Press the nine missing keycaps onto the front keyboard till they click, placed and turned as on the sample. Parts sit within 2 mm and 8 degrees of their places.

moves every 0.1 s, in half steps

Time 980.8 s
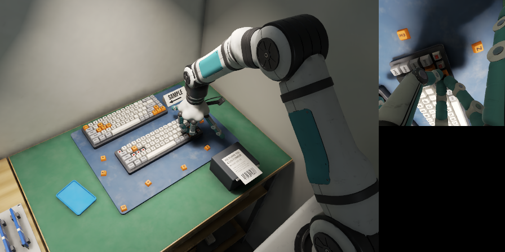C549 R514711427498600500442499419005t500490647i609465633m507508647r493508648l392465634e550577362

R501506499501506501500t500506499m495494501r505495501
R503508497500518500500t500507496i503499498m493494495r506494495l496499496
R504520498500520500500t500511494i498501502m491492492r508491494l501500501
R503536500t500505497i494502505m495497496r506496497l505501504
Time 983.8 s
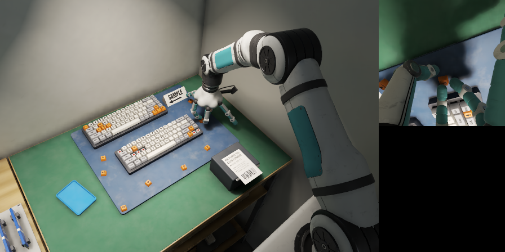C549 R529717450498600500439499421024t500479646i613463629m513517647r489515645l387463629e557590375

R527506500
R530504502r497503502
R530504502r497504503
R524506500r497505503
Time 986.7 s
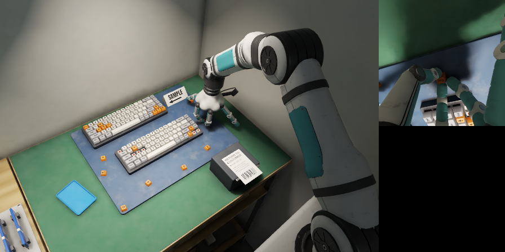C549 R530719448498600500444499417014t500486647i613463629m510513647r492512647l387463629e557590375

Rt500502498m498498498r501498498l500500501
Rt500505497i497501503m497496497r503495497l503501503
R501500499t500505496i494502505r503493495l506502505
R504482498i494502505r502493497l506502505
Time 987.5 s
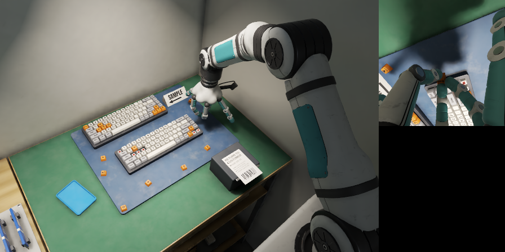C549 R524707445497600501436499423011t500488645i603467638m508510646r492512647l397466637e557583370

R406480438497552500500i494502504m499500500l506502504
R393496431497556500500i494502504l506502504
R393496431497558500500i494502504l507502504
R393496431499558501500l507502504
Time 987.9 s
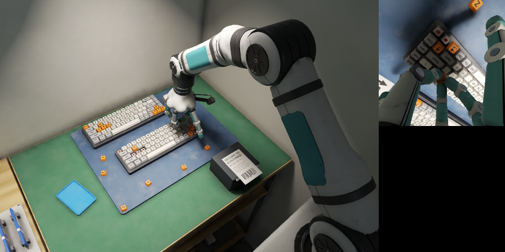C549 R501706431498600500410498456011t500488646i596469642m508511646r492511647l405469642e547580363

R393496431499558501500
R394498430499558501500l505502502
R395498431497560500500
R394496433497560500500
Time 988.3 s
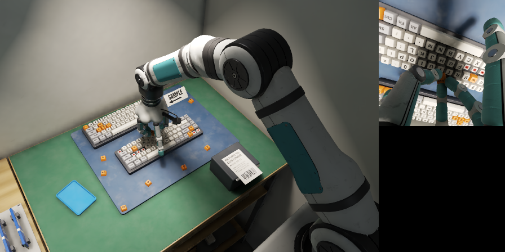C549 R477705417498600500400498498011t500488646i594469643m508511646r492511647l411471645e535582356

R394496433499558501500
R400500435499554501500
R410502442499550501500m500501500r503491495
R438514458499536501500
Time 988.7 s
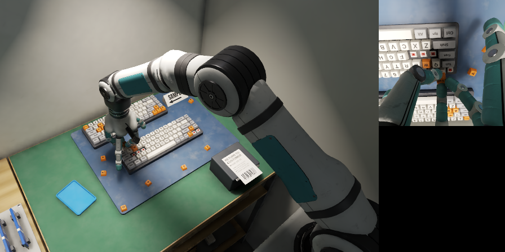C549 R456706404498600500407498536011t500487646i594470643m508511646r491511647l411471645e525587350

R466524478499520501500
R488518492500510503500m498496498r503493496
hold
hold
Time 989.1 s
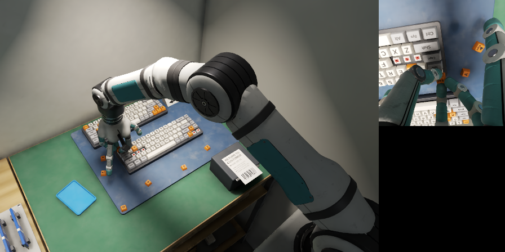C549 R453709402498600501409498542010t500487646i594470643m507509645r491511647l411471645e522590349

Rm499499500
hold
R502500504500498500500t500504498i501500499m501501501r502494497l498499500
R502502507i502499498m500501500l496499498
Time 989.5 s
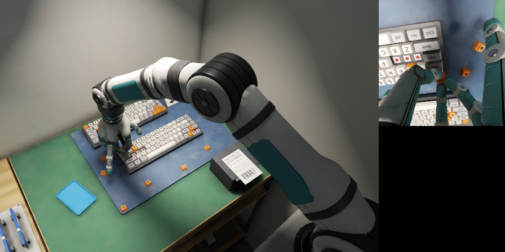C549 R452709403498600501409498541010t500487646i594470643m508510646r491511647l409470644e522590349

R502508504500498500500l495499498
R503512500i501500499m499499499r503495497l496499498
hold
hold
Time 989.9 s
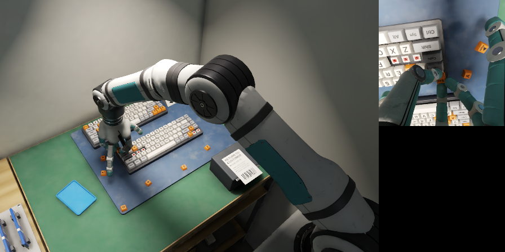C549 R452711403498600501409498541010t500487646i595469642m508510646r492511647l405469642e521592350

R503498500
Rr502494497
Rt500503498m500499500r502496498
R504498501500502500500t500501499m500499500r501499499
R504498501500504500500t500499500m500501500r500501500
R503498500500504500500m500501500
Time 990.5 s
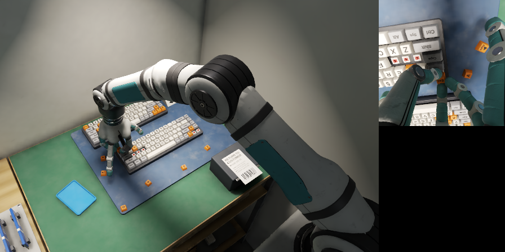C549 R453711403498600501409498542012t500486646i595469642m508510646r492512647l405469642e521592350

Rt500499500m501502500r499500500
R503498500t500499500r499501500
Rt500498500m501502500r498501500
R503494500t500498500m501501500
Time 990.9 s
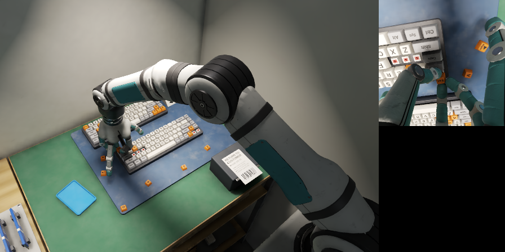C549 R452711403498600501410498543015t500485646i595469642m509512646r490513647l405469642e521592350

R503490500t500498500r499501500
R503490500i506498496l494498496
Ri511496493m501501500l488496492
Ri514495490m501501501l487496491
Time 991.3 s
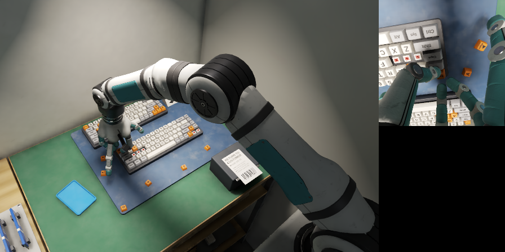C549 R453710403498600501410498543017t500483646i600468639m510512646r489514647l401468640e521592350

Rm501502501l489496492
Rt500501501i508497493m500500501r502498500l491497493
R508496500t500504500m497497500r504495499
R513496501
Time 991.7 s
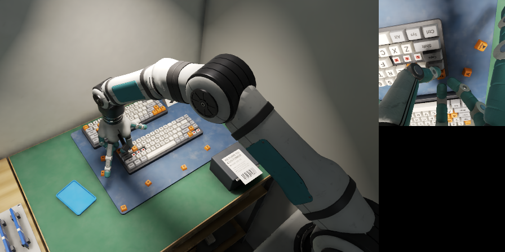C549 R453710403498600501410498543016t500484647i611464630m510513647r491513647l388464630e521591350

R511498502t500505500m497496500r503495500
Rt500505500m497496500r503496500
R503500500m497496500r503496500
Rt500505500m496495499r504495501
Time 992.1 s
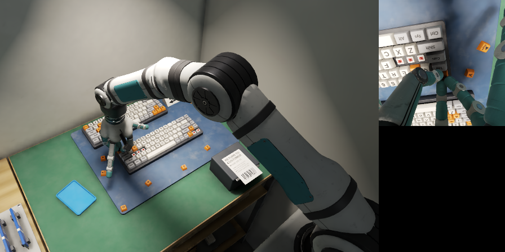C549 R454710403498600501410498543005t500490647i612463629m507509647r493508647l389464631e522591350

R503502500t500505500m495494501r505495501
R503506500499502501500m495495501r505495501
R503506500499508501500t500508496i499501501m493493495r508492496l500500499
R504512498500512500500t500505497i494502505m494496496r506495497l504501503
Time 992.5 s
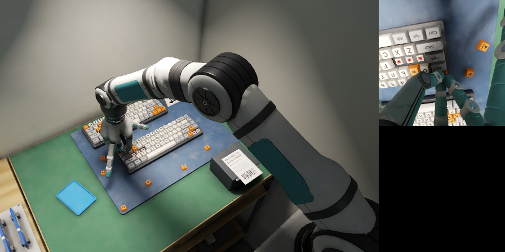C549 R454710403497600500411497545000t500492648i612463630m507504650r495504650l389464631e522591350

R504528498499510499500m494496497r506496497l504501503
R505542497t500505497i494502505
R507542495i495502504m494498498r505498498l499500499
Rt500506496i495502504m495499498
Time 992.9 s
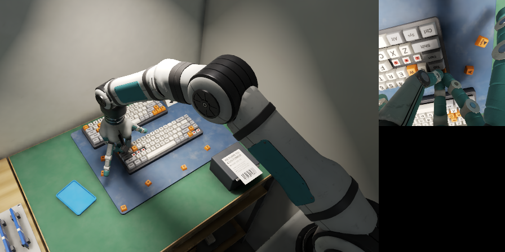C549 R453711404496600501413496549000t500490648i606466635m507501648r495500649l397466638e521592351

R510542495
Rr504501499
R511536494t500506497m497499499
R509514492t500502498i502499498m500503500r500506501l493498494
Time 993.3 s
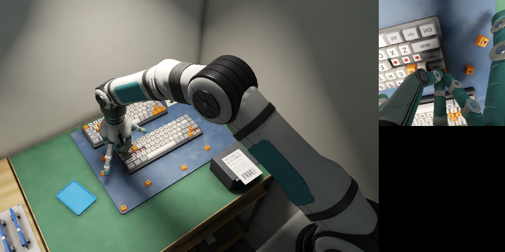C549 R453711404496600501413496549000t500490648i602467638m507501648r495500648l397467638e521592351

R501490490498498496500t500493499i507497494m507512502r495513501l494498495
R468478485498488496500t500485500i510496492m508513499r492517500
R437470481500480497500t500487500i508497494m507513500r492517500l495498496
R436480478500480497500i505499496m503509498r494511498
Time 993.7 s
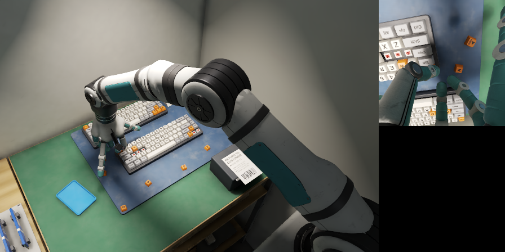C549 R446708402499600500409499542022t500479647i611464631m513512648r490514648l394466635e519595349

R454494486500484497500t500499499r497505498
R477500493i501500499m499502499l496499496
Rt500501500r500500499l496499496
Rr500499500
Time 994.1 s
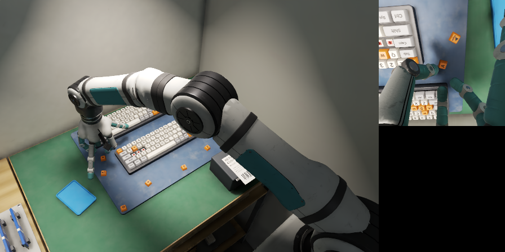C549 R439707400500600500406500535029t500477646i613464629m514517647r487519646l391465633e515600348

Rt500501500l498499498
R503502500
R501524499t500501500m499500500r501499500
R501546499l496499496
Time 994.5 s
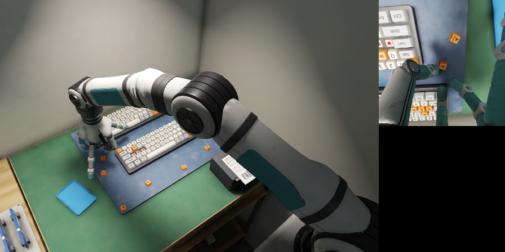C549 R439709400500600500406500535028t500478647i613463629m513517647r487518646l392465633e515601348

R503554500
R503548500
R503528500l498499498
hold
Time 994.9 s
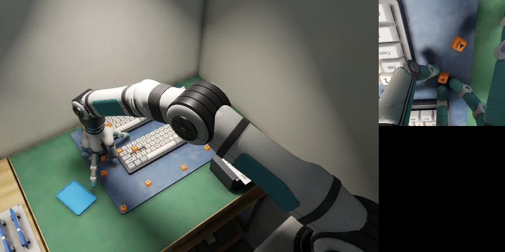C549 R439719400500600500406500535026t500479647i613463629m513517646r488517646l391465633e513607349

hold
R504498498t500502500m499499500r500499500l495499496
Rt500505500m497496500r502496500
R504498498m495493500r504493500l496499496
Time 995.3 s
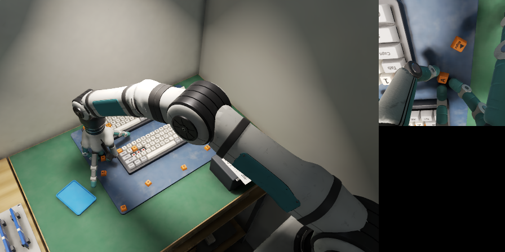C549 R439719400500600500406500535022t500482647i613463629m511516647r489516647l388464631e513607349

Rt500505500m497496500
Rt500505500m497495500r503496500
Rt500505500m497496500r503496500
Rt500502498i499500501m498497498r502498498
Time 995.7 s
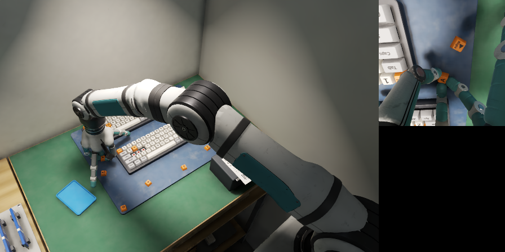C549 R439719400500600500406500535013t500486648i613463629m509512648r491511647l388464629e513606349

R504496501t500505496i495501504m496495496r503496496l504501504
R504480501t500506495i494502505m496494495r504496496l506502505
R506458500500496500500i494502505
R514436499500478500500t500505498i494502505m496495497l506502505
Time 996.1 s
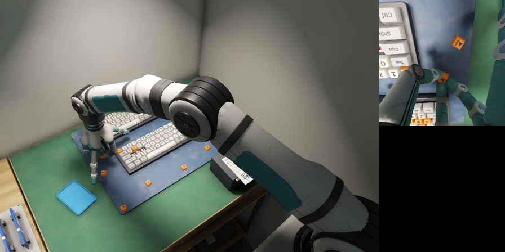C549 R440714400500600500405500532010t500487645i607465634m508511646r492510645l393466634e514604349

R523432502500454500500i494502505l506502505
R531452504500430500500i494502505l506502504
R540480503500416500500i494502504r503498499l506502504
R543496503500410500500i494502504l507502504
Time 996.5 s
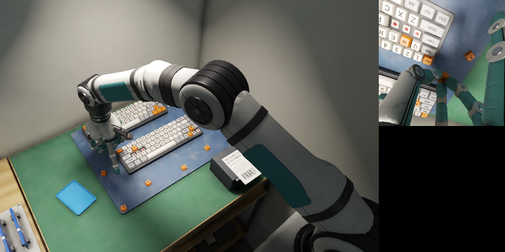C549 R447706400500600500402500480011t500487646i600467640m508511646r492510646l400468639e518593348

R543500503500408500500t500505497i495502503l507502504
R541500505500406500500i494502503l507502504
R543498503500406500500r504497498l507502504
R544498504500408500500i495502503l506502503
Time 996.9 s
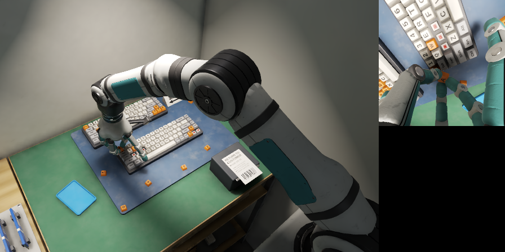C549 R455706401500600500438500422010t500487646i594470643m508511647r492510646l408470644e523588348

R543498503500408500500i495502502
R540502503501410499500
R537506503501418499500
R530518502500440500500
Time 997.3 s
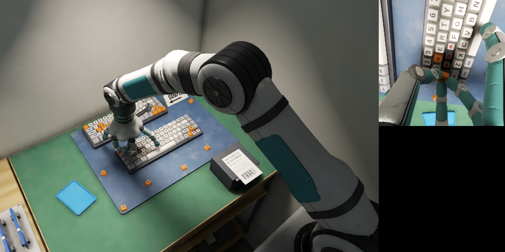C549 R463707401500600500495500400010t500487646i589471645m508511647r492510646l411471645e526584349

R520524502500462500500
R510518501500482500500
Rt500503499r503499499
Ri503499499r503500499l497499499
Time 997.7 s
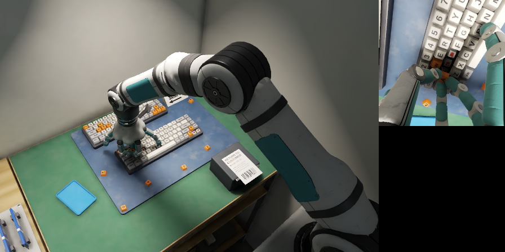C549 R464711402500600500507500400011t500487646i589471645m508511647r492510646l411471645e526585350

Ri505498498l495498498
R503498500500498500500i506498497m497496497l495498497
R503500497500492500500l496499498
R502504494500488500500
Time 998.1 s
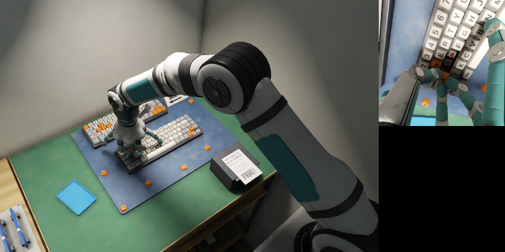C549 R464711401500600500511500401011t500486646i595469642m509511646r493510646l405469642e526585350

R501502496500492500500
hold
R503498500i501499499m496495497l499500499
hold
Rt500502499i501500500m497497498r502499499
R503498500500498500500t500501500i500500501m499499500r501500500l500500501
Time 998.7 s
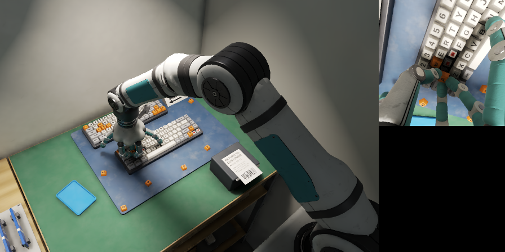C549 R464711401500600500513500401011t500486646i596469641m509511646r493510646l404469641e526585349

R504498501500496500500t500499500i499501501m500501500r500501500
Rm500501500l501500501
Rt500499500m501501500r499501500
Rt500499500r499501500
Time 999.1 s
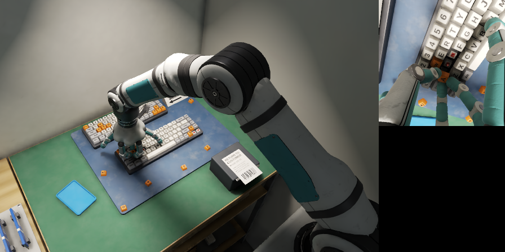C549 R465711401500600500515500401014t500485647i595469642m509513647r492511646l404469642e526585350

R501496499t500498500m501501500r499502500
R501492499
R503490500i506498496r499502500l494498496
R503492500i512496492l490497493
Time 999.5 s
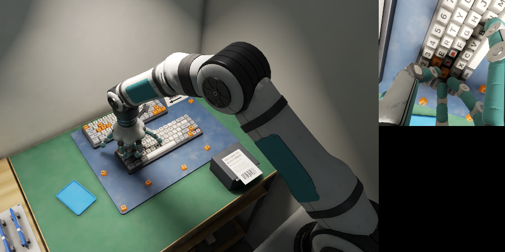C549 R464710401500600500515500401017t500483647i596469642m510514647r491513646l403469642e526584349

Ri512496492r499501500l489496492
Ri510496493l490497492
Ri508497494l492497493
R504498501t500502500i506498495m498498500r500499500l494498494
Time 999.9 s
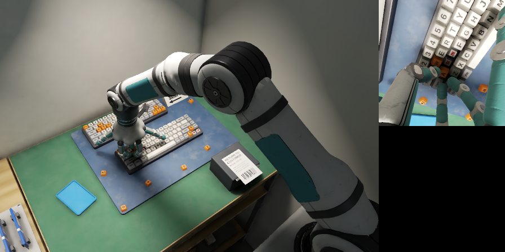C549 R464710401500600500515500401018t500483647i610464632m510514647r490514646l391465633e526584349

R506498505t500505500m497496500r502496500
R506498511m496495500
R505498510t500505500m496495499r503496500
R504500504t500505500m496495499r503496500
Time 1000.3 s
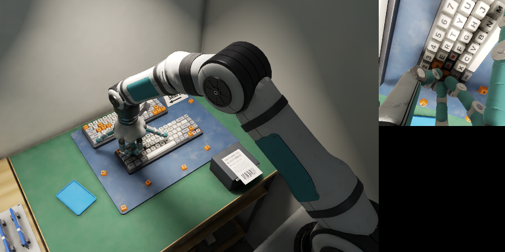C549 R465710403500600500515500401009t500488647i613463629m507510647r492510647l388464629e526585350

Rt500505500m496495500r503496500
R504502498t500505500m496495502r504496500
R503508500t500505500m496495502r505495502
R503516500t500501499m496495500r505495501
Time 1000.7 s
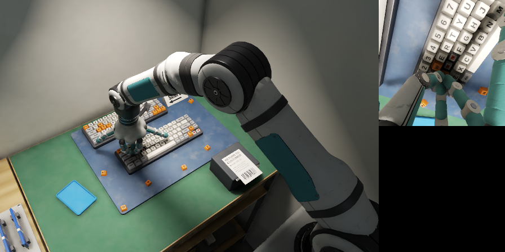C549 R465710403500600500515500401001t500493647i613463629m505506650r493507649l388464629e526585350

R503532500t500509495i499500501m492490495r508492494l501500501
R504542501t500505497i494502505m494495497r504496495l504501503
R506544502t500506497m494496497
R504544504500500500500l503501503
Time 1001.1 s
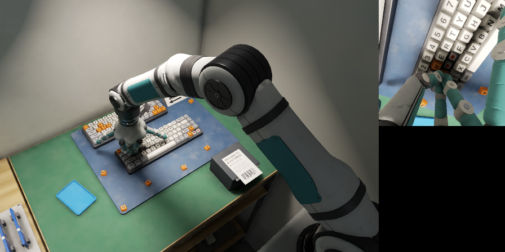C549 R465711402500600500515500401000t500492648i608465633m505502649r493505648l390464631e526586351

Rt500506497i495502504m496498498l502501502
Ri495502504m496498498
R503538503t500505497m496498498r505497497l502501502
R503518503t500500498i499500500m499502499r502501497l500500501
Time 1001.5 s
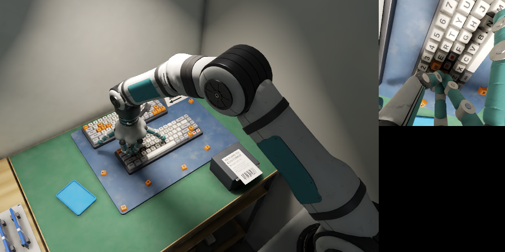C549 R465711402500600499515499401000t500493648i603467637m504503650r492505648l392465633e526587351

R509494502501508501500t500491499i506498495m503508499r497508499l497499498
R531476498501534501500t500485500i510497492m508515499r492513501l495498496
R556462491501562501500t500486500i508497493m508515498r495510499
R574470486501578501500t500492500i505498496
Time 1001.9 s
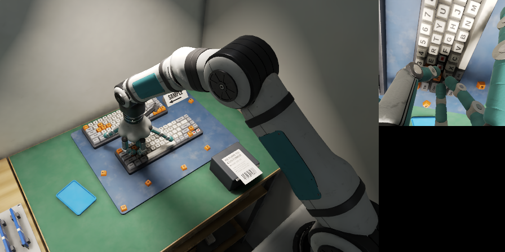C549 R471707402500600499491499400021t500480647i611464631m509513648r487515648l389464631e530580349

R578488484501586501500i502499498m504505499r499502499
R579502487500588500500r500501500
R576504487499588499500
R576502487499588499500t500501500
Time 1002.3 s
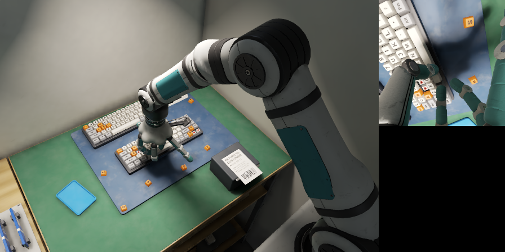C549 R487707398499600500433499426028t500478646i613463629m513518647r487517646l387463629e538571347

R577502486499586499500
R576502487500584500500m499499500r501500500
R572502489500580500500
R559502491499564499500
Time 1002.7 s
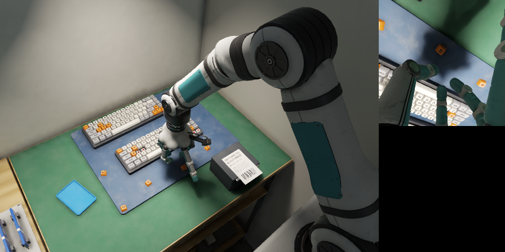C549 R502707395499600500402499480027t500479646i613463629m512518647r487517646l387463629e545566346

R544500493499548499500
R525500496501530499500
R515500498501516499500
R508500497500508500500
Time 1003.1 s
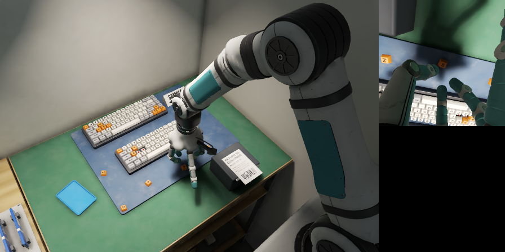C549 R509708394500600500400500505026t500479646i613463629m512517647r488517646l387463629e548564345

hold
hold
hold
R501524501500498500500
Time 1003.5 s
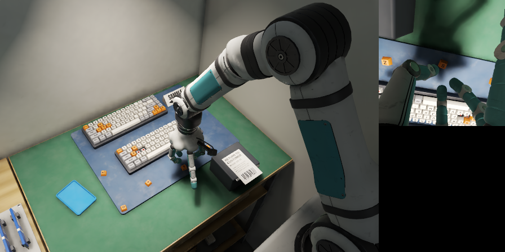C549 R509708394500600500400500506026t500479646i613463629m512517647r488517646l387463629e548564345

R501548501500496500500
R501556501
R501548499
R503528497
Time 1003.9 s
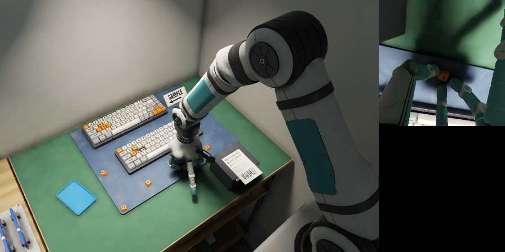C549 R509719394500600500400500505026t500479646i613463629m512517647r488517646l387463629e544570351

hold
hold
Rt500501500m499499500r501499500
Rt500505500m497496500r503496500
R504500498t500508500r505493500
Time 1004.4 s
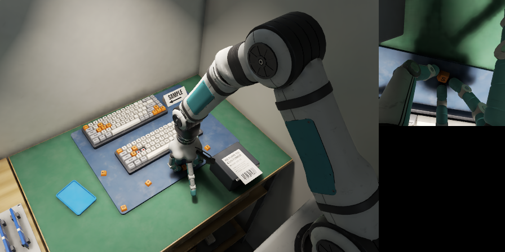C549 R509719394500600500400500505024t500480647i613463629m512516647r488516647l387463629e543571351

Rt500505500m497495500r503496500
Rt500505500m497495500r503496500
R504500501t500504500m497495500r502497500
Rt500501499m499498499r501499499
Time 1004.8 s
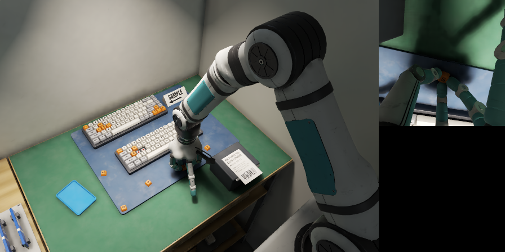C549 R509719394500600500400500505013t500486647i613463629m509513648r492511647l387463629e544570351

Rt500504498i498501502m497496497r502497498l501501501
Rt500506496i494502505m496494495r503495496l505502505
Rr503496498l507502506
Rt500505497i494502505m497496497r503497498
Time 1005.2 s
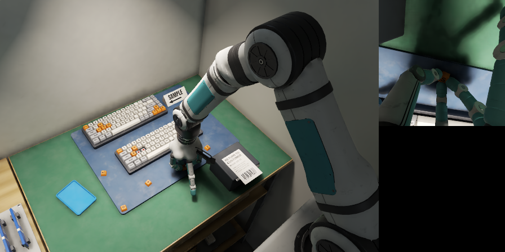C549 R509719394500600500400500505010t500488646i608465633m508512646r493509646l391465633e543571351

Rt500503498i494502505m498497498r502499499l506502505
Ri494502505l506502504
Ri494502504
R503496500i495502503r502499499
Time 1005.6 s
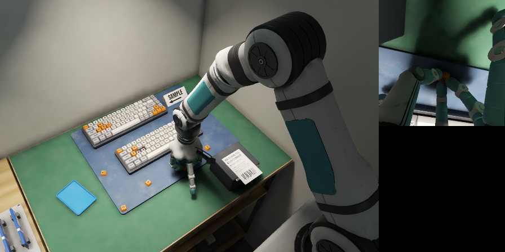C549 R509719394500600500400500505010t500487646i602467638m509512646r493509646l398467638e543571351

R503480500l504501502
R500460500500504500500i497501502l504501503
R492440500500520500500
R482432502500540500500
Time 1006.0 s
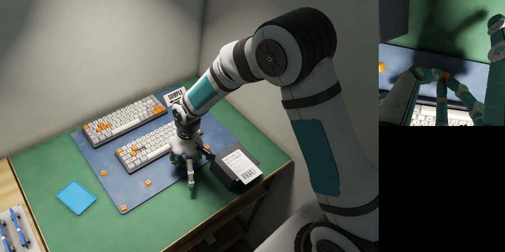C549 R508712394500600500401500511010t500487646i598468640m509512646r493510646l402468641e546566347

R471452506500564500500
R464480508500582500500t500504498i498501501m497495498r502498499
R459496509499588501500t500505498i496501502
R459498509499590501500i495501502m496495497r503497498l502501501
